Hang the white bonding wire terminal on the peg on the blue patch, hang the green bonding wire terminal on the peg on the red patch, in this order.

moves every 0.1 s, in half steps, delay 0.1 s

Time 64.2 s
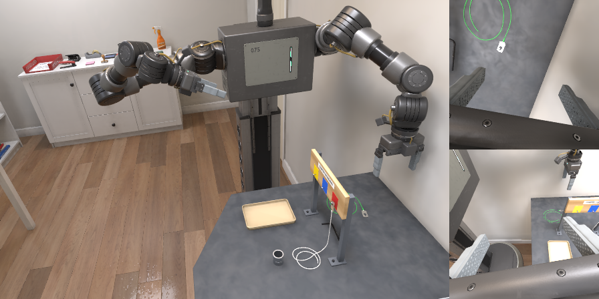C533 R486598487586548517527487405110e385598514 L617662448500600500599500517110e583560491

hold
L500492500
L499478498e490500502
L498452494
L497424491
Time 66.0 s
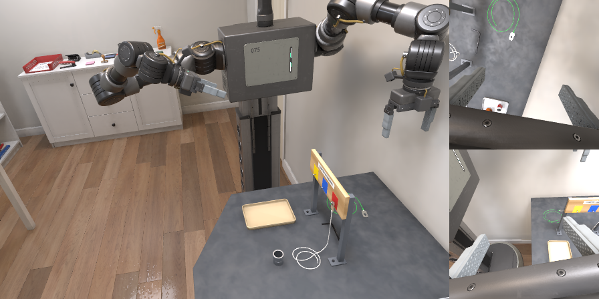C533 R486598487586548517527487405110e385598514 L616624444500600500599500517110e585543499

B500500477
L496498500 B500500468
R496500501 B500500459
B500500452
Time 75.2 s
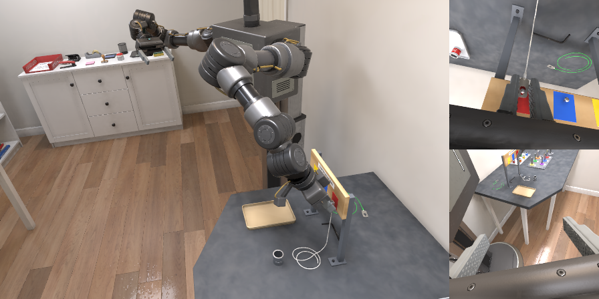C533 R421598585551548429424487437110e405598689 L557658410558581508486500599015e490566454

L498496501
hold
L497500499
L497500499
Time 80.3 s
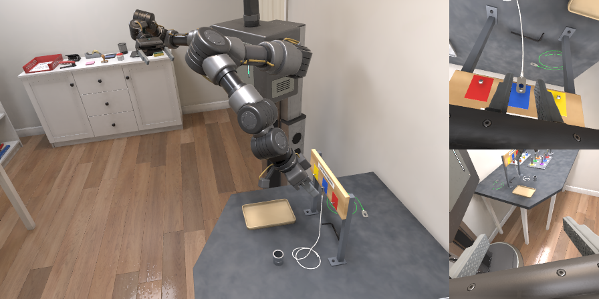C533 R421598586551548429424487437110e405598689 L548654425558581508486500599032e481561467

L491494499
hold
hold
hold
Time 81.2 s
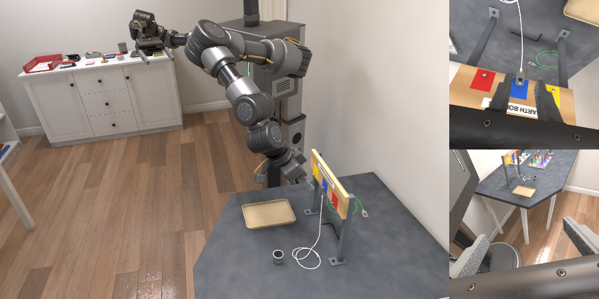C533 R421598585551548429424487436110e405598689 L545648425556582509482501598032e481555470

L518392519485470512500
L545402528485468512500
L571420536487468511500e559420516
L593454543489468510500e563438496
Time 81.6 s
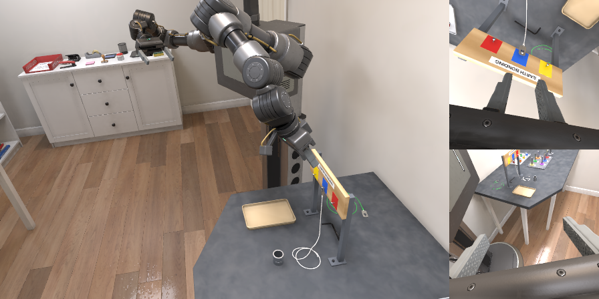C533 R421598586551548429424487436110e405598689 L547629428548587510464509593035e489537476

L604480545489468510503e569452479
L607512546489466510500
L605532542491466510500
L598552540491468510500
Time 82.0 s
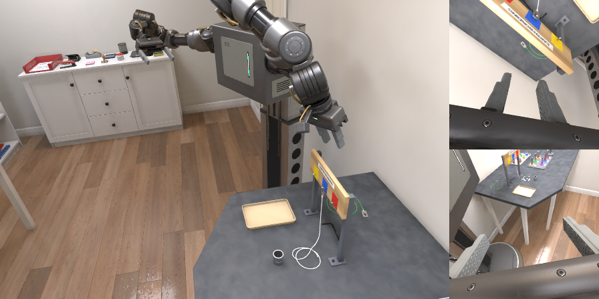C533 R421598586551548429424487436110e405598689 L566623436539591513444512582038e502527473

L593566538493468509500e593510423
L582580536493466509500e601522420
L574590532493466509500e606536418
L564600528493466509500e606550418
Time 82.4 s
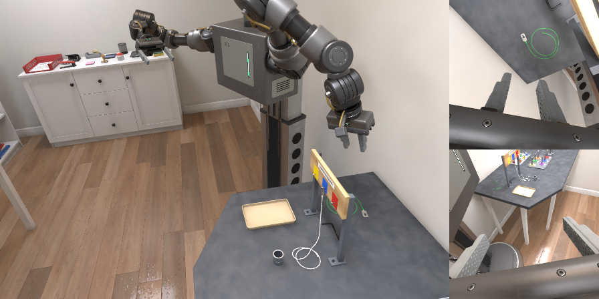C533 R421598586551548429424487437110e405598689 L584635444529594516426512567038e519528458

L556604524495466508500e606560424
L547610523496466508500e606570429
L540612521496466508500
L532610518496466508500
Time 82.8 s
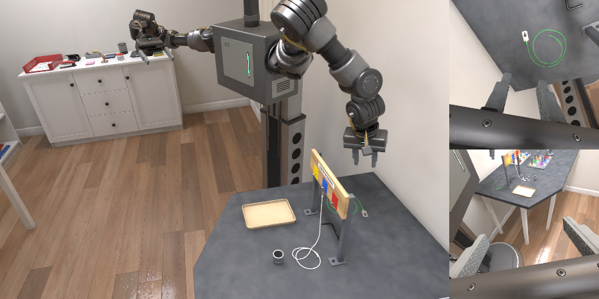C533 R421598586551548429424487437110e405598689 L595655449520596518413509548038e540540443

L525610514496468508500
L517604511498470507500
L510596509498472507500e580572479
L507590506498474507500e581566487
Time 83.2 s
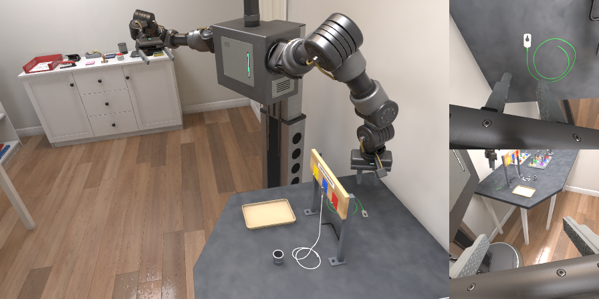C533 R421598585551548429424487437110e405598689 L600676452511597520404505528038e557556434

L505582507500476506500
L504564505500482504500
L501546504499488503500
L500522500498494501500
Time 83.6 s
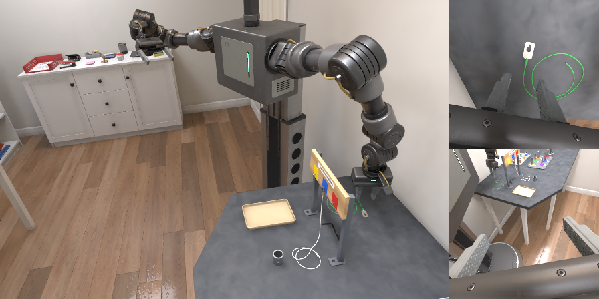C533 R421598585551548429424487437110e405598689 L601692453503598521401501512038e571567433

L498508501
hold
hold
hold
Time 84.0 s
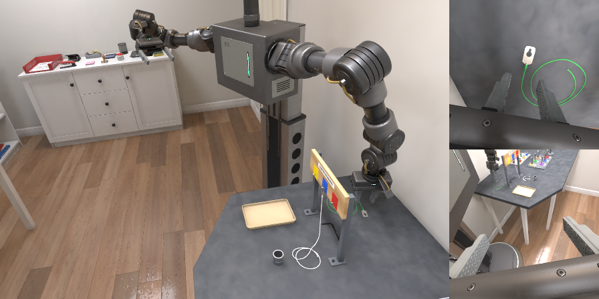C533 R421598585551548429424487437110e405598689 L601695453502598521400501509038e573570432

L502508499500500500494
L500516500501498502500
L501530502
L499538503500496500494
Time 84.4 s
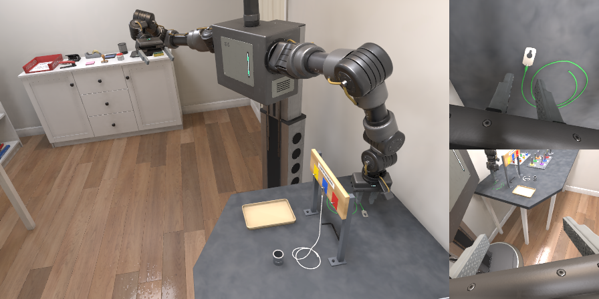C533 R421598585551548429424487437110e405598689 L601697453502598521400500509032e574571432

L501534502
L501524502500498500494
L500514500
L500510500500500500493
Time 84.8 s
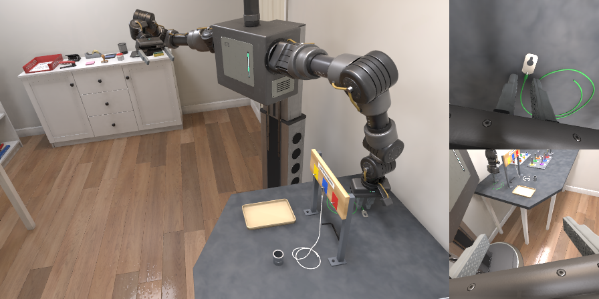C533 R421598585551548429424487437110e405598689 L601703454501598521400500507020e578575433

L500506500
hold
hold
L500500500500500500495
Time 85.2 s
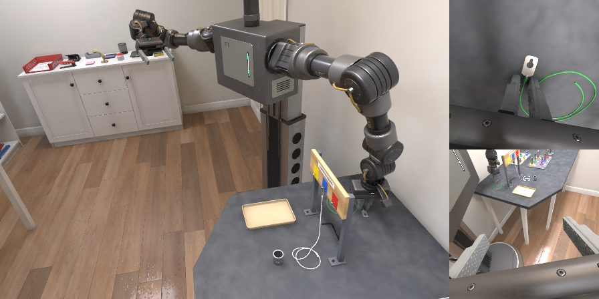C533 R421598585551548429424487437110e405598689 L601704454502598521400500507013e579577433

hold
L500500500500500500497
L500500500
hold
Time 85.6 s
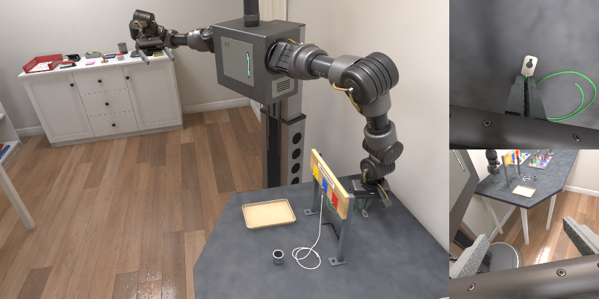C533 R421598585551548429424487437110e405598689 L601704454502598521400500507003e579577433

hold
L500500500500500500497
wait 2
L500488500500500500504
L501470497499498498500
L501442487499494492500
L503418473499486485500
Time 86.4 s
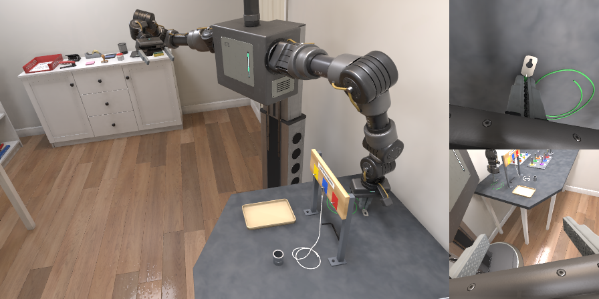C533 R421598585551548429424487437110e405598689 L601702454502598521400501507003e577575432

L504398464498480477500e421418506
L504388460497476474500
L507386455496476472500
L507386450497476474500
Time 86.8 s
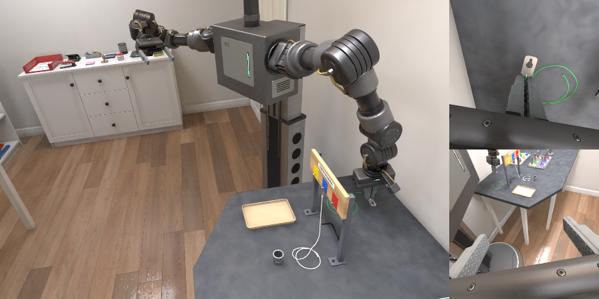C533 R421598585551548429424487437110e405598689 L602684448512597520401513495003e563560433

L505388445495474474500
L505388438494474472500e427434533
L505394432494476472500e433444533
L505398426491476471500e439458531
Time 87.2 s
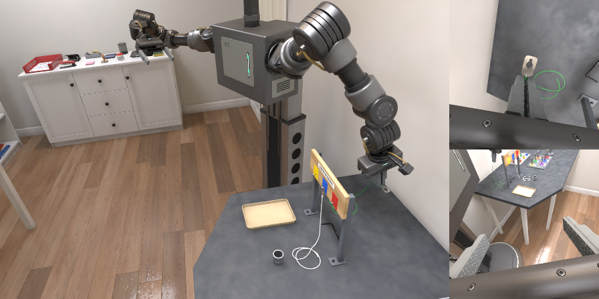C533 R421598585551548429424487437110e405598689 L603663437526595520407530478003e547546439

L502402420491476471500e443470525
L500406415490476472500
L498414409490478472500
L496420403488478473500
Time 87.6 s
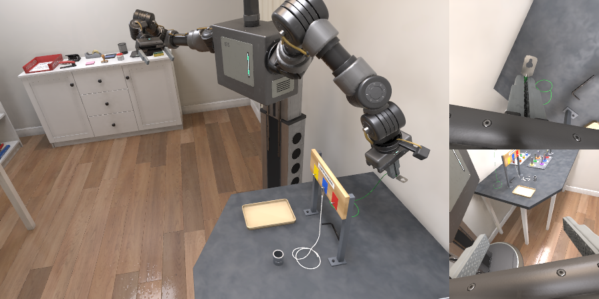C533 R421598586551548429424487437110e405598689 L603643423540590520419544463003e537539444

L492426398488478473500
L487432396486478473500
L482442394486480473500
L474448390483480472500
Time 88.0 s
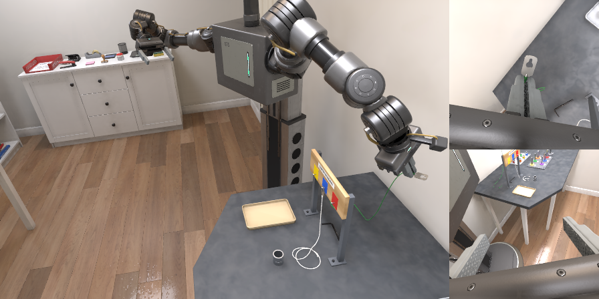C533 R421598586551548429424487437110e405598689 L602629404552583520434554447003e531542444

L465454389483482472500
L455462391483482472500
L441468398481482473500
L426476410481482473500
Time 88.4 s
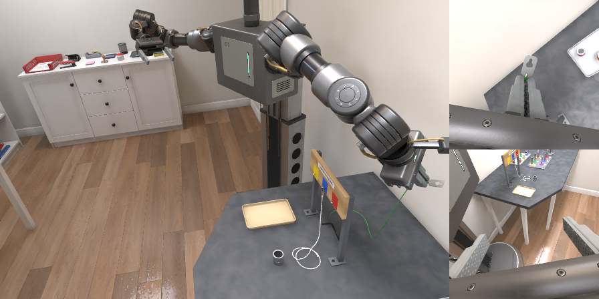C533 R421598586551548429424487437110e405598689 L596619383564574519452558434003e528553439

L410484429480484473500
L398492450480484473500
L387502476480486473500
L382512499479486472500
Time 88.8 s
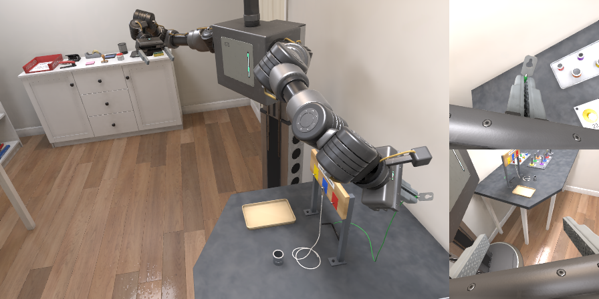C533 R421598585551548429424487437110e405598689 L580616368575564518471556422003e524568434

L389526524477486472500
L398534542478486474500
L410544561478488474500
L422552572478488474500
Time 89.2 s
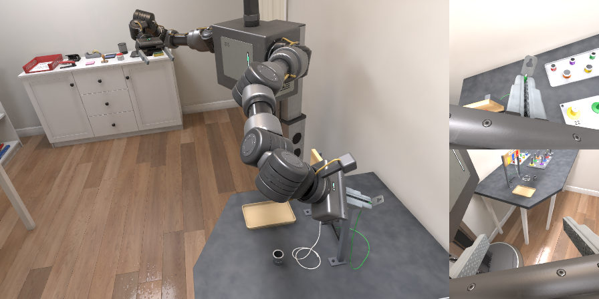C533 R421598585551548429424487437110e405598689 L558620371584552516488547412003e509579438

L436560581475488473500
L448564585476490475500
L464572588476492475500
L479578587476492475500
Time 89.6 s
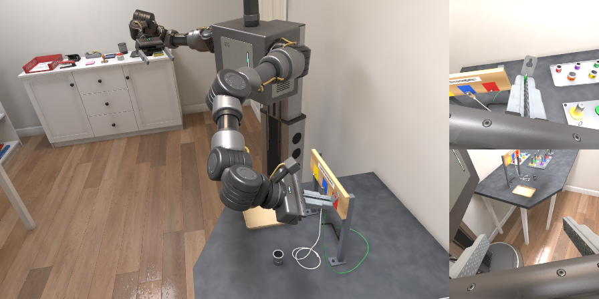C533 R421598585551548429424487436110e405598689 L545631386591540515502533406003e491585450

L498582582475492473500
L514584574476492475500
L530580559476494477500
L541574547480496480500
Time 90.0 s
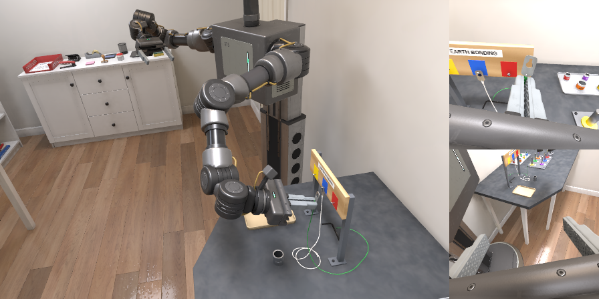C533 R421598586551548429424487436110e405598689 L543646401596526514510516402003e482595459

L546560532483498483500
L542546521487498488500
L532532512
L524522506497500497500
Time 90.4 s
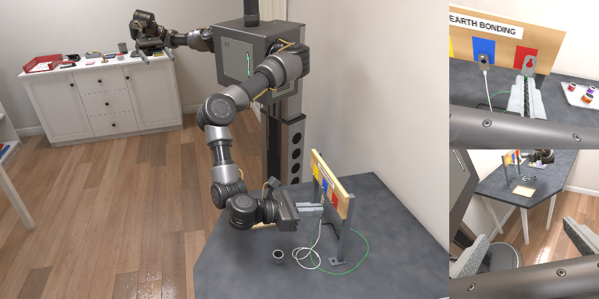C533 R421598585551548429424487437110e405598689 L551658408598516514514502401003e482606459

L519516506
L516512503e500506500
hold
hold
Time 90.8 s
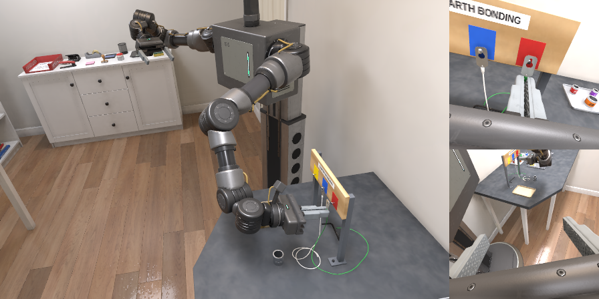C533 R421598585551548429424487437110e405598689 L555662410598514513514500401003e484608458

hold
hold
hold
L505500502
L508500504
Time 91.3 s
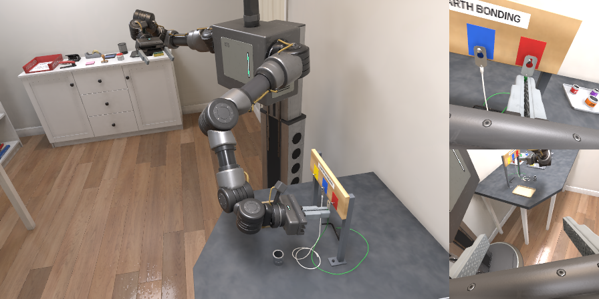C533 R421598585551548429424487437110e404598689 L556662409598515513513501401003e484608459

L510500503
L507500502e497498503
L507500502e496500506
L507500502e495498504
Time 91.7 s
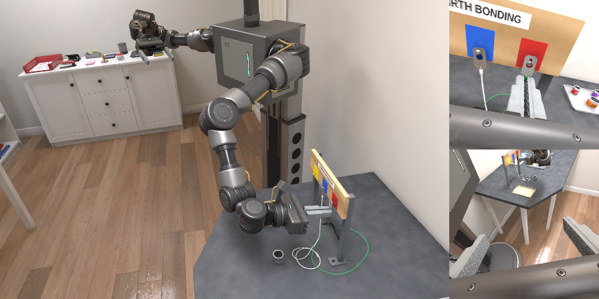C533 R421598585551548429424487437110e404598689 L557662410598514514514501401003e484608459

L507500502e498498501
L506500500e500500500
L504502500e499502503
L503506501
